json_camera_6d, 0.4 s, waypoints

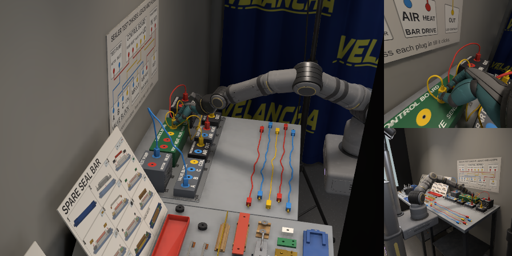R -58 -22 2024, -70 69 17, -18 -40 90, 1, tips 16 31 104, 13 51 106, 5 38 53. Base. Camera 969, 3 -90 -44
{"arm": {"position": [-0.058, -0.022, 2.024], "rotation": [-0.692, -0.597, -0.406, -0.178, -0.404, 0.897], "gripper": 0.001, "thumb": [0.016, 0.031, 0.104], "index": [0.013, 0.051, 0.106], "middle": [0.005, 0.038, 0.053]}, "base": [0.000, 0.000, 0.000]}

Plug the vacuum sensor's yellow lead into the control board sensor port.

{"arm": {"position": [-0.057, -0.035, 2.017], "rotation": [-0.689, -0.601, -0.405, -0.177, -0.403, 0.898], "gripper": 0.000, "thumb": [0.018, 0.063, 0.086], "index": [0.021, 0.017, 0.085], "middle": [0.005, 0.038, 0.053]}, "base": [0.000, 0.000, 0.000]}
